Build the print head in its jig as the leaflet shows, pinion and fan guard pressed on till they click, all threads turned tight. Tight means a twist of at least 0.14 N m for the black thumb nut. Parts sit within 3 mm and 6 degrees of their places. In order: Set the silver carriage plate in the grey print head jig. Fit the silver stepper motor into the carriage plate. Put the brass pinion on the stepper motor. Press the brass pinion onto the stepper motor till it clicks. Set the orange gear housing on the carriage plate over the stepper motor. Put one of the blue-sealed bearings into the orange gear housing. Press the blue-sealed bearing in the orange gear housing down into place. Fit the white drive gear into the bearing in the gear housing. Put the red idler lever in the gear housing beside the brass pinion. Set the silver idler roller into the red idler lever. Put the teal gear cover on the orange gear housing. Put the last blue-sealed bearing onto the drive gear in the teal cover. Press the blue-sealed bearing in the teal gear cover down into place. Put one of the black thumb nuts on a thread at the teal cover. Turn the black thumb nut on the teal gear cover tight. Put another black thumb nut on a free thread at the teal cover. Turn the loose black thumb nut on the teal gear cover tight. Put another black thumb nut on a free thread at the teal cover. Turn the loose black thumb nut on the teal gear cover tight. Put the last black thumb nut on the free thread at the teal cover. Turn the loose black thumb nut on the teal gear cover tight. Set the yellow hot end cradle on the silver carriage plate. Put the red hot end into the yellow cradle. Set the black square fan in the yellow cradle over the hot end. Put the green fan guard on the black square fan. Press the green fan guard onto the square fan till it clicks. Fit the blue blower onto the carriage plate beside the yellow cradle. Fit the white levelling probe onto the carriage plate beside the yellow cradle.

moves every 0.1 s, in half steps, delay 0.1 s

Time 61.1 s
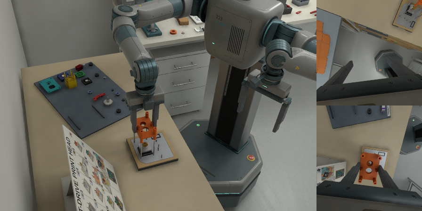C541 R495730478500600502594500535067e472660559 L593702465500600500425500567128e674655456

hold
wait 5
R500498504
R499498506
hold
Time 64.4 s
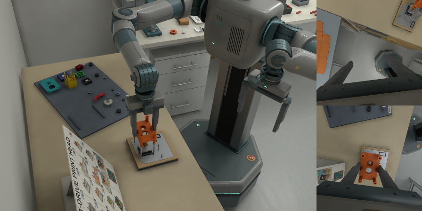C541 R495736478500600502594500535067e472663559 L593702465500600500425500567128e674655456

R501550503
R501550503
R501548503
R501542503
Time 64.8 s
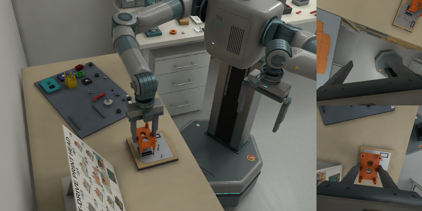C541 R495744478500600502594500534067e471668558 L593702465500600500425500567128e674655456

R501538503
R500530504
R498520503
R498512503
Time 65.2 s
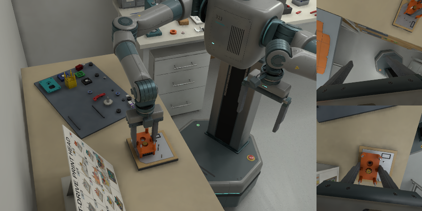C541 R495751478500600502594500534067e472672558 L593702465500600500425500567128e674655456

hold
hold
hold
hold
R501502503500500500510
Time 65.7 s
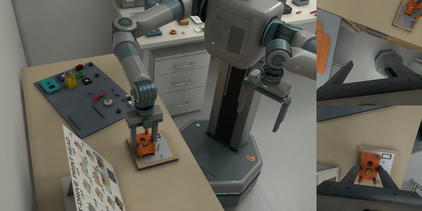C541 R495752478500600502594499534067e472673558 L593702465500600500425500567128e674655456

R501502503500500500507
hold
hold
R501490503
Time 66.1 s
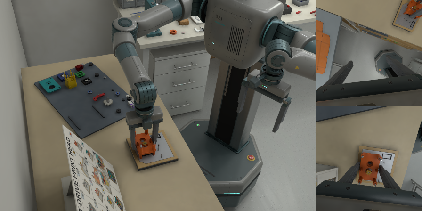C541 R495753478500600502594499534074e472673558 L593702465500600500425500567128e674655456

R501478503
R501454503
R501426503
R500412504
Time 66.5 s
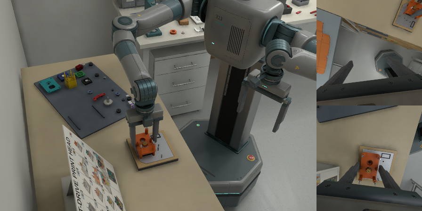C541 R495748478500600502594499534074e471672558 L593702465500600500425500567128e674655456

R500416504
R496440514
R489466529
R475486562
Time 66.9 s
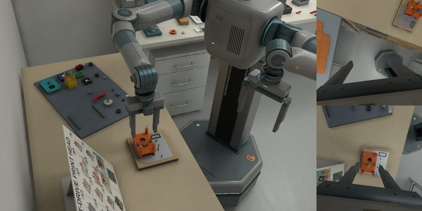C541 R495736479500600502594500535074e471664559 L593702465500600500425500567128e674655456

R458496601
R446498636e413492613
R438498657e410490635
R436498665
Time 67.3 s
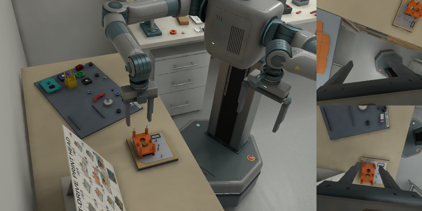C541 R488735495499600501594500535074e461662572 L593702465500600500425500567128e674655456

R436500667
R436504667501500498500
R435510669
R433526668500498500500
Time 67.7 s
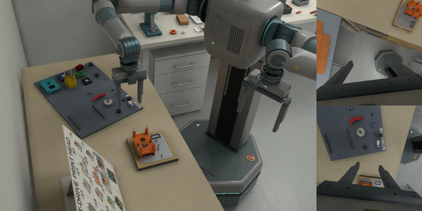C541 R477735523500600501594500535074e447661598 L593702465500600500425500567128e674655456

R433546668e467528670
R438558657e480528662
R447560639
R460548607
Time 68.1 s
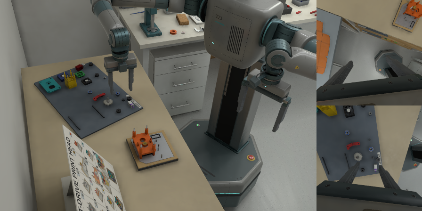C541 R466743550500600500594500535074e440665627 L593702466500600500425500567128e674655456

R476532570
R487516537
hold
hold
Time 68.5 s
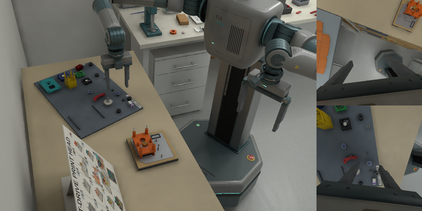C541 R461748562500600500594500535074e440669643 L592702466500600500425500567128e674655456

hold
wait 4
R501498498
hold
hold
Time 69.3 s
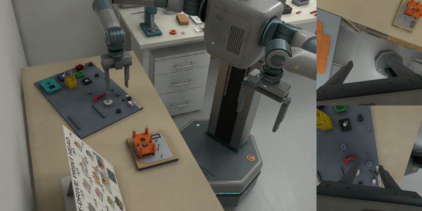C541 R461748562500600501594500535074e440669643 L592702466500600500425500567128e674655456

hold
hold
R501502503498500499460
R501504503
R501512503
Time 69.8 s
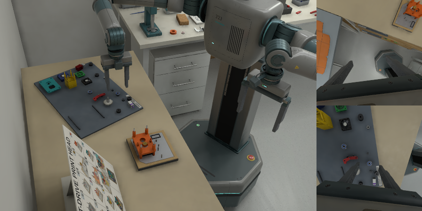C541 R461749562500600501594500535069e440669643 L593702466500600500425500567128e674655456

R501520503
R501528503
R502532501
R502530501
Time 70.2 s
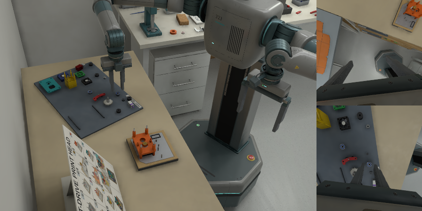C541 R461752562500600500594500535034e440671643 L593702466500600500425500567128e674655456

R502526501
R501516503
R501508503
hold
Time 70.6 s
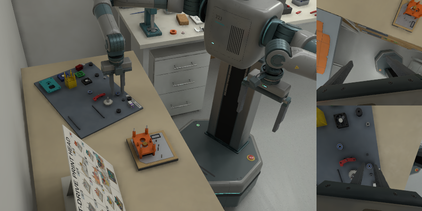C541 R461756562500600500594500535034e440673643 L592702466500600500425500567128e674655456

R502500501
hold
hold
hold
R502498501500500500466
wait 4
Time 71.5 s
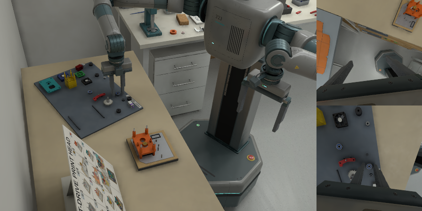C541 R461757562500600500594500535034e440673642 L593702466500600500425500567128e674655456

hold
hold
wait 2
R502488501
R503470495
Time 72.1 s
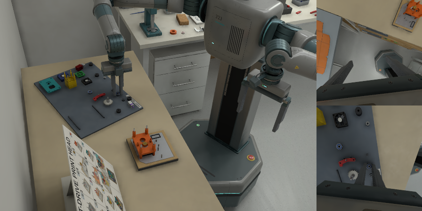C541 R461757562500600500594500535020e440673642 L593702466500600500425500567128e674655456

R512438472500498500500
R524410442500494500500e499456433
R541394400502490501500e501444388
R552398367502488501500e510440351
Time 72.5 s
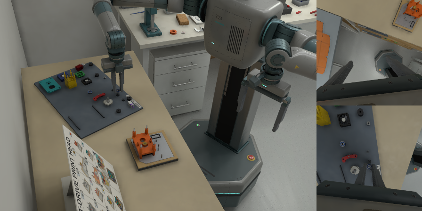C541 R463749558500600500593500536020e440670639 L592702466500600500425500567128e674655456

R562424348500486500500
R565450338500484500500
R567476339499484502500
R567490339497484501500
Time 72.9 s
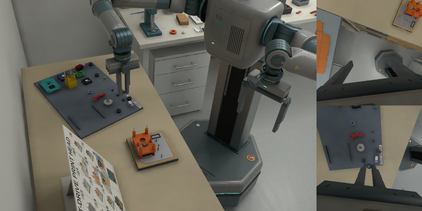C541 R472735534500600501590499543020e443662613 L593702465500600500425500567128e674655456

R567498339497484501500
R564500340497486501500e574504346
R561500349497486501500e582504353
R553500366497488501500e581506374
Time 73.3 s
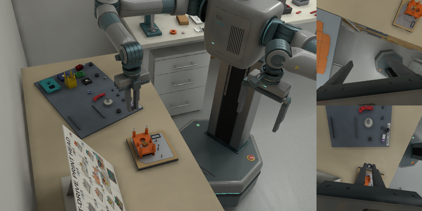C541 R483734506500600502586499552020e453662584 L593702465500600500425500567128e674655456

R539500399497490501500e565510406
R525504433e547510440
R511516467497496501500
R502530489497498501500
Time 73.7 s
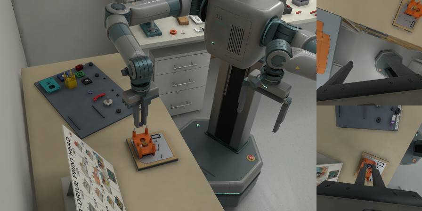C541 R491734486500600502582499557020e465662566 L593702465500600500425500567128e674654456

R498536499
R499536502
R499524502
R501514503
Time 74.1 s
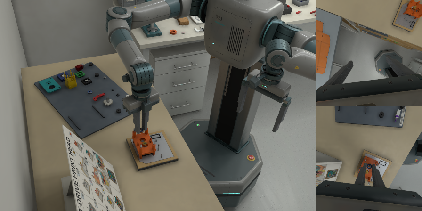C541 R492740484500600501582500558020e466665565 L593702465500600500425500567128e674655456

hold
hold
hold
hold
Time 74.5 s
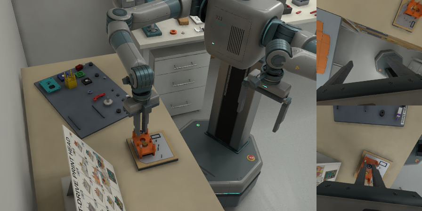C541 R492742484500600501582500558020e466666565 L593702465500600500425500567128e674655456

hold
hold
R500498504
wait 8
R501502498
R505506496
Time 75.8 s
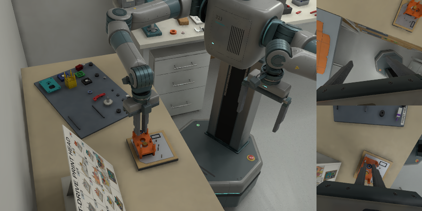C541 R492742485500600501582500558020e465666565 L593702465500600500425500567128e674655456

R509516489
R511522486
R510526487
R506524494
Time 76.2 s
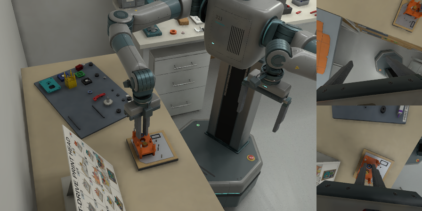C541 R493745482500600501582500558020e467668563 L593702465500600500425500567128e674655456

R503520499
R501514503
R500508504
hold
